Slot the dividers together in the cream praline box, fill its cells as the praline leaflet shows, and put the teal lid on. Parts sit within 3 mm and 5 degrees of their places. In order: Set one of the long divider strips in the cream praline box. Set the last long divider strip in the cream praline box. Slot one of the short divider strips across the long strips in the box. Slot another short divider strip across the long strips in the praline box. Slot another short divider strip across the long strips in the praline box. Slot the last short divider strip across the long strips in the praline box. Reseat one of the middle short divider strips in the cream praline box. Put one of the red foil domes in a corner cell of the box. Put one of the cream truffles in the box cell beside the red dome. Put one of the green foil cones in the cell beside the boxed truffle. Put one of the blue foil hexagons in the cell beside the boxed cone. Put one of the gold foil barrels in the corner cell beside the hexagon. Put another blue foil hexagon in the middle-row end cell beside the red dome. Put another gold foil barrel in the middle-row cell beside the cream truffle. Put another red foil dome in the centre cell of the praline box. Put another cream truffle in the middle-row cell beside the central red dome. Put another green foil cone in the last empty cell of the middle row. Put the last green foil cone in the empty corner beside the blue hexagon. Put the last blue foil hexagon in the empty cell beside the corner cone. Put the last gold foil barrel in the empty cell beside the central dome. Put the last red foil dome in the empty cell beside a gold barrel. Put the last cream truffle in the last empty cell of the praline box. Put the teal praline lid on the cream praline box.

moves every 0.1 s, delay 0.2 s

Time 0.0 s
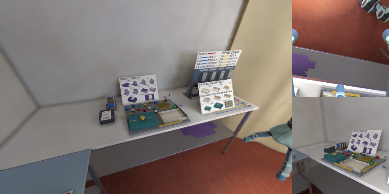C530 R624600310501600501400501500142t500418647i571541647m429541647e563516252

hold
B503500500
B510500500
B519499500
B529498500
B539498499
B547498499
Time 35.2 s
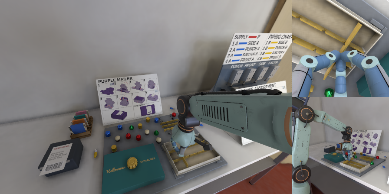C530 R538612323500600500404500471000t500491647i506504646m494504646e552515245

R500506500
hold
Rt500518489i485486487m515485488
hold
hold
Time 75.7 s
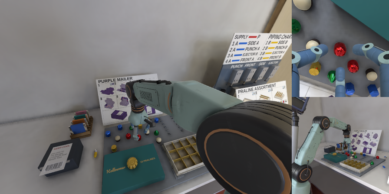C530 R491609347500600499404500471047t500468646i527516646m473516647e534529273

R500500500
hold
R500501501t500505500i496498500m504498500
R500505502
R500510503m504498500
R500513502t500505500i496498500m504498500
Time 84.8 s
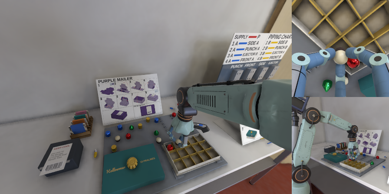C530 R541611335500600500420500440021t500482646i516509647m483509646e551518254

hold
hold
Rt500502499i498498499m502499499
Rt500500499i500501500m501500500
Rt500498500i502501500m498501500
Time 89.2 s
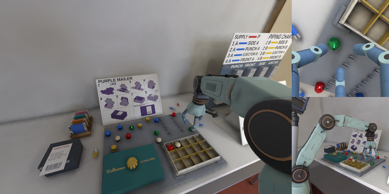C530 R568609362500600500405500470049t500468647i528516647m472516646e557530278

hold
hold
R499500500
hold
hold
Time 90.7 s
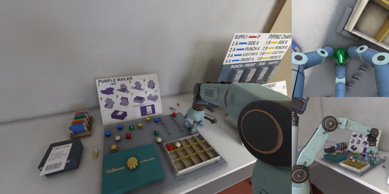C530 R569618363500600500402500479028t500479647i519511647m481511646e558532280

R500499500t500502499i498498499m501499500
R500493500t500505498i493496497m504497498
R499485499500499500500t500507498i492495496m505497497
R495480494501495500500t500505498i493496497m504497497
R491478488500489500500m504498498
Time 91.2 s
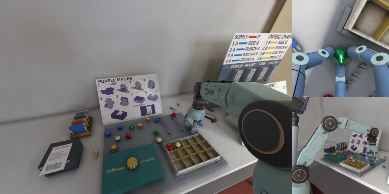C530 R569615363500600500402500478025t500480647i518511647m482510647e558531279

R485479479500485500500
R480483472500482500500i495496498
R477489467500481500500
R476495467499481500500
R477500469499482500500
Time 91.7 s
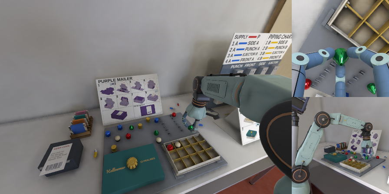C530 R561606351500600501412501452025t500481646i518511647m482511646e554523266

R480504474499485500500t500505498i493495497m505497498
R487509482500490501500i494496497
R492513489500495501500t500504499
R497514495m504497499
R499512499
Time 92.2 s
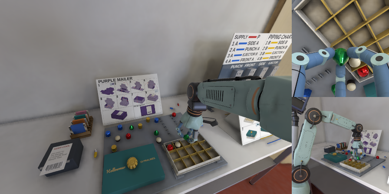C530 R551609339500600501426500433025t500481647i518511647m482510646e552518256

R500507500
hold
R500500500
hold
Ri497497498m504499498
Rt500501500i499499500m501500500
Rt500499500i501501500m499500500
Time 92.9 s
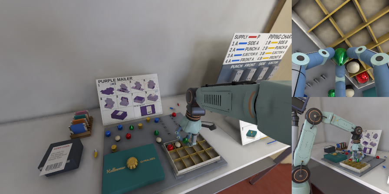C530 R551612338500600500426500433025t500480647i518511647m482510647e552519257

Rt500496500i502502500m497501500
Rt500495500i504502500m496502500
Rm496502500
Ri502501500m498501500
hold
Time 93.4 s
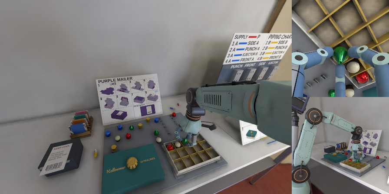C530 R551612338500600500426500433032t500476647i521513647m479512647e552519257

hold
Rt500500499
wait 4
R500495499e500495500
R500487499e500487499
R500479500e500480499
R500475500e500478499
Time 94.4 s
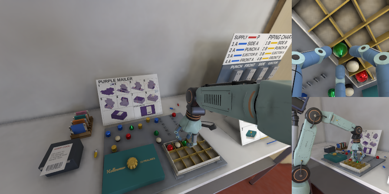C530 R551612339500600500426500433035t500475646i522513647m478512647e552519257

R500475500e500478499
R500477501e500479500
R500480501e500480501
R500481501e500480501
R500480500e500480500
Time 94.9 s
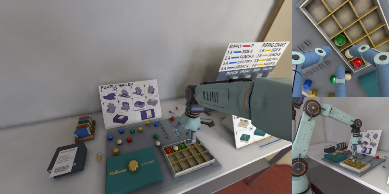C530 R551611342500600500426500433035t500475646i522513647m478512647e552519260

R500483500e500481501
R500490500e500484503
hold
hold
hold
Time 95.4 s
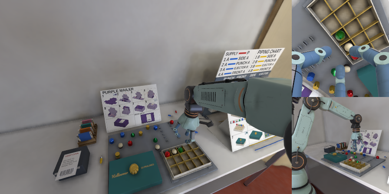C530 R551613343500600500426500433035t500475646i522513647m478512647e552520262

hold
hold
R491500503t500494500i505503500m495503500
R479500506500500499500
R466500510500501499500
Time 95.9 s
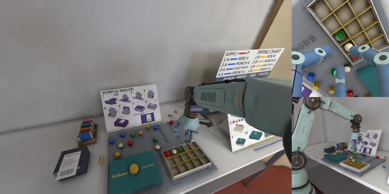C530 R550613344500600500426500433036t500474646i523514647m477513647e552520262

R457500513500502500500
R451500515500503500500
R449500515500503500500
R448500515500503501500
R450500515500503501500
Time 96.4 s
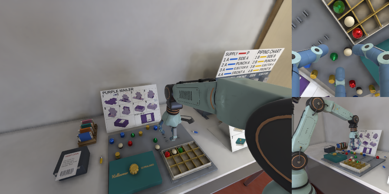C530 R527613351501600500423501436046t500469646i527516647m473515647e546524270

R449500515500503501500
R449501515500503500500
R449501515501503500500
R449501515501503501500
R450501515500503501500
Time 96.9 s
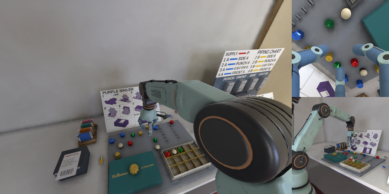C530 R499613359501600500420501440046t500469646i527516647m473515647e534533282

R450503515500503501500
R450509515501503500500
R453516514501503500500
R459524513500503501500
R466530511500503501500
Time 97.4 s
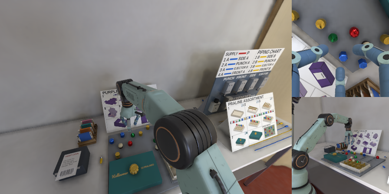C530 R472617367501600500416501445046t500469646i527516647m473515647e517551293

R476531508
R486527504
R494520502
R498514501
R500507500
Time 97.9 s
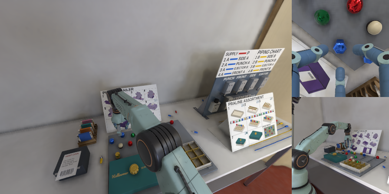C530 R461632370501600500415500447046t500469646i527516647m473515647e508566298

R500502500500501500500
hold
hold
R501505501500501500500t500505500i495497500m505498500
R502510501501502500500
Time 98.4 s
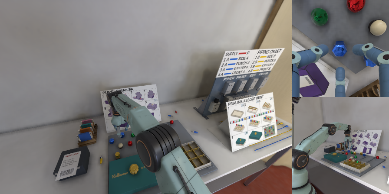C530 R461633370501600500415500448046t500469646i527516647m473515647e508567298

R501512501i495497500m505498500
R500510500t500505500i495497500m505497500
R500508500i495497500m505497500
R500505500t500504500i495497500m505497500
Rt500504500i495497499m505497499
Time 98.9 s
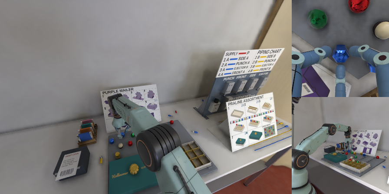C530 R461639371501600500414501450031t500476646i520512647m480512647e509567299

Rt500504500i495497499m505497499
R500500500t500504500i495497500m505497500
Rt500501500i499499500m501500500
R500499500t500503498i495497497m505497497
R501491500t500505497i492496495m507496495
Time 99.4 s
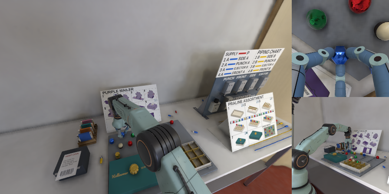C530 R461639371501600501414501450023t500480647i516510648m483510647e509567299

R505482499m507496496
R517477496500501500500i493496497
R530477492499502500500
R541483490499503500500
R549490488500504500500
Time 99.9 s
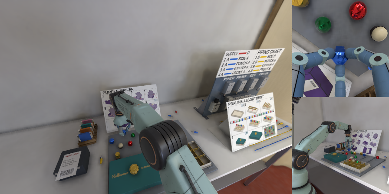C530 R468631369500600500413501451022t500480646i516509646m484509646e514558296

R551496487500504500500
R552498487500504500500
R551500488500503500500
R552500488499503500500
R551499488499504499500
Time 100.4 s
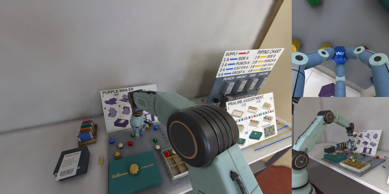C530 R495628363500600501410500457021t500480646i516509646m484509646e531539287

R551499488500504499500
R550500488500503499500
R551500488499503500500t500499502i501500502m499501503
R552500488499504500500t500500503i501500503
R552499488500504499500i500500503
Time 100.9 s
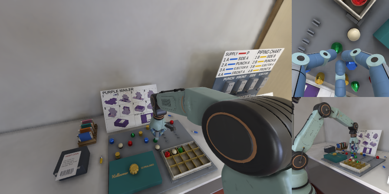C530 R523628356500600500407500463010t500484644i509505644m489506644e543530279

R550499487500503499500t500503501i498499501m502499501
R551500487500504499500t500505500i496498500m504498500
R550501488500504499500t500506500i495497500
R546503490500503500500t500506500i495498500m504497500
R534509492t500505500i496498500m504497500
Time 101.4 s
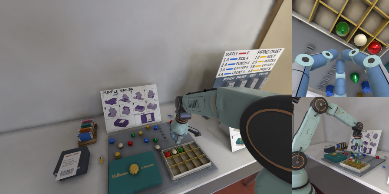C530 R551628349500600501405500470005t500488647i508504647m491506647e552524272

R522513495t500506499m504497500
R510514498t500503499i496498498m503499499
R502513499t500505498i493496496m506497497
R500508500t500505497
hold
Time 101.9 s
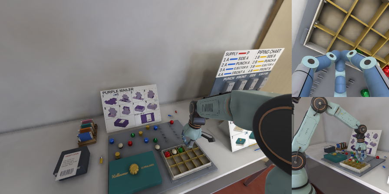C530 R561634346500600500404500471000t500492647i506504648m493504647e555525273

R500500500
Rt500505498
R499499500t500504498
R494494501t500498499i500500498m499501498
R487490503500499499500t500485500i512507500m488507500
R474490506500497499500t500483499i520511499m481511499
R462493509500496500500t500480500i520511500m482511500
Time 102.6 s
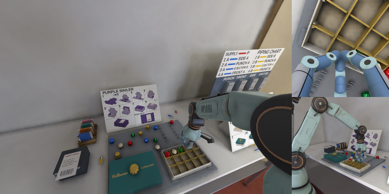C530 R560633347500600500404500471001t500491647i506504647m492504647e554525272

R455497510499495501500m488507500
R452499510499494500500
R451500511500494500500
R452500510501494501500
R452500510500494501500
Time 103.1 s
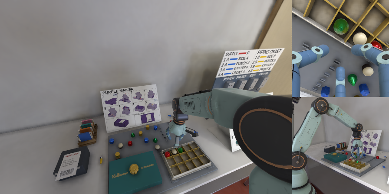C530 R538631352501600499407501462045t500469647i527515647m473515646e547528277

R451501511500495501500
R454502511500495501500
R458502509500495500500
R467503507501496500500
R475504505501497501500
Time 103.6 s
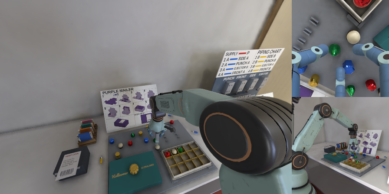C530 R512631357501600500412500453046t500469647i527516647m473516646e537534283

R484504503
R489504503
R495504502
hold
R500500500500500500500
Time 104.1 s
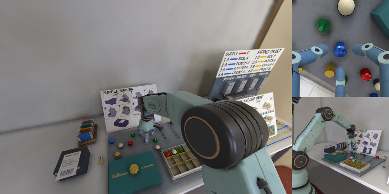C530 R501633360500600500413500450046t500469647i527516647m473516646e533537286

hold
Rt500505500i495498500m504498500
R501504500500502500500
R502509501500504500500t500505500i495497500m504498500
R501512501t500505500i496497500m504497500
R500511500t500505500i496497500m504497500
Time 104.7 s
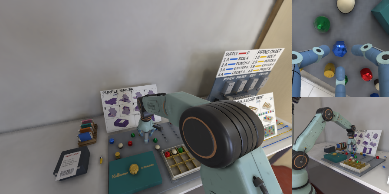C530 R501635360500600500412500452039t500473647i524514647m476514646e533538287

R500509500t500505500i495497500m504497500
R500506500t500505500i495497500m504498500
Rt500505500i495497500m504498500
Rt500505500i495497500m504498500
Rt500499500i499500500m504498500
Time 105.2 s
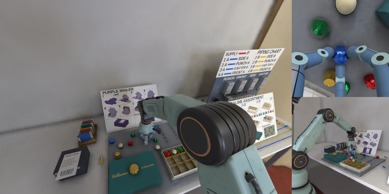C530 R501639360500600500412500453025t500480647i518510647m481511647e532539288

Rt500503498i496497497m504498498
R500499500t500506497i492495495m507496496
R502491500t500505498i494497497m504498497
R505482499500501500500m504498498
R518477496
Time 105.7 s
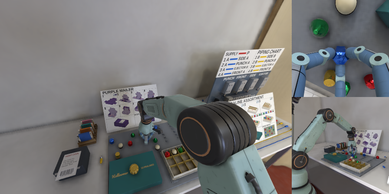C530 R502638360500600500412500453022t500481646i516509646m483510646e533538287

R533477493500502500500i495497498
R545483490500503500500
R552491488499503500500
R553497488499503500500
R554499488500503500500t500505498i494496498m505497498
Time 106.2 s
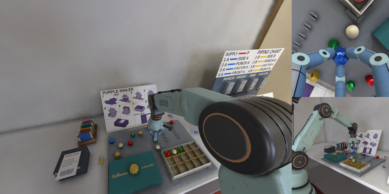C530 R520628356500600500410500457022t500482646i516509647m483510646e542530280

R555500487500503499500i494496497
R554500488500503499500
R553501488499503499500m506496498
R550503489500503500500t500506498i493495497m507496497
R538508492500502500500
